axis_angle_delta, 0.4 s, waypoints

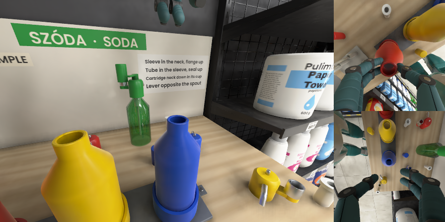R 377 -21 366, 2 1 -100, 94 34 2, 47, tips 0 -33 145, 12 32 146, -12 31 147. L 279 260 206, -1 0 -100, -35 -94 0, 27, tips 0 23 145, 12 -21 146, -12 -21 147. Base. Camera 200 -1 299, 93 -1 -37, -1 -100 0

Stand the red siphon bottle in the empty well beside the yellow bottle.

right position: 0.0 0.0 0.0; gripper: 4.8; thumb: 0.0 0.0 0.0; index: 0.0 -0.1 0.0; middle: 0.0 0.0 0.0
left position: 0.0 0.1 0.1; rotation: -0.08 0.99 0.07 0.5; gripper: 3.6; thumb: 0.0 0.5 0.0; index: 0.0 -0.5 0.0; middle: 0.0 -0.5 0.0
base: 0.0 0.0 0.0
